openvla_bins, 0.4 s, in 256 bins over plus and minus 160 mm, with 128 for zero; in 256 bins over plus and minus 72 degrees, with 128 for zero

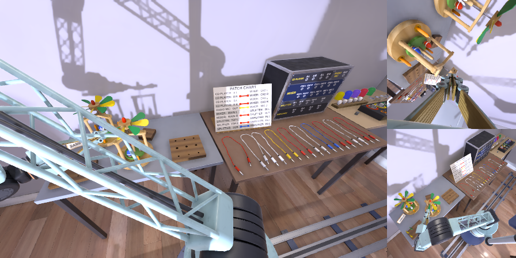R -424 27 701, 58 -44 69, -35 -90 -28, 1. Base. Camera 722, 0 -77 -64

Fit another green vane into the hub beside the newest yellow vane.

146 135 120 128 111 114 0 128 128 128
